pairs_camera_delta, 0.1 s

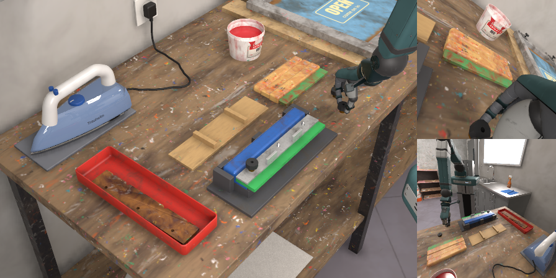R 345 -88 1447, 1 74 67, -32 -63 70, 11, tips 15 28 124, 15 65 125, 7 44 67. Base. Camera 955, -1 -74 -67

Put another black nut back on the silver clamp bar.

position x=-4 y=-26 z=-29 rotation rx=+0.0 ry=-0.3 rz=-0.3 grip=-11 thumb thumb_x=+1 thumb_y=+12 thumb_z=-3 index index_x=+1 index_y=-11 index_z=-3 middle middle_x=+0 middle_y=+0 middle_z=-3 | base forward=+0 left=+0 turn_left=+0.0
